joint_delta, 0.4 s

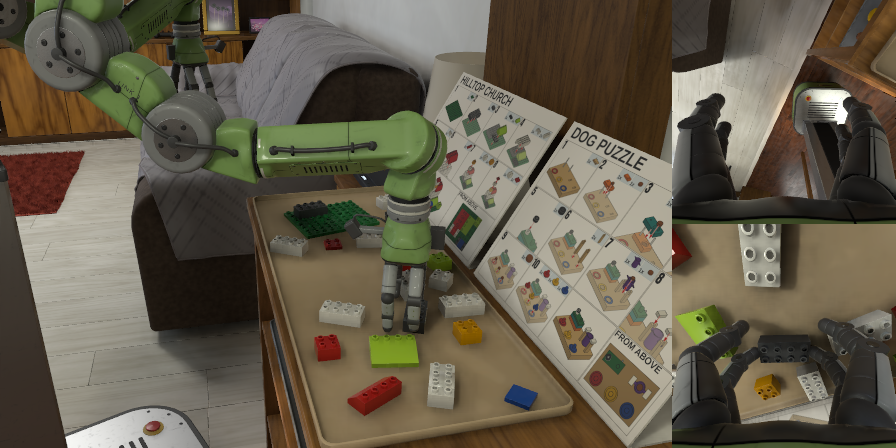R joints 39 -14 52 56 142 115 59, 392 -450 28, 0 0 -100, 72 69 0, 76, tips 19 -46 146, 18 46 146, -18 38 147, -18 -38 147. L joints 22 -39 85 68 64 -153 133, 392 320 190, 0 0 -100, 0 -100 0, 126, tips 18 74 147, 18 -74 147, -18 -74 147, -18 74 147. Torso joints 741. Base. Camera -147 -1058 523, 52 75 -41, 83 -56 0

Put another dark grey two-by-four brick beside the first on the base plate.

R497488519508488522486501t500501500i500500500m500487499r500514498 B500500500
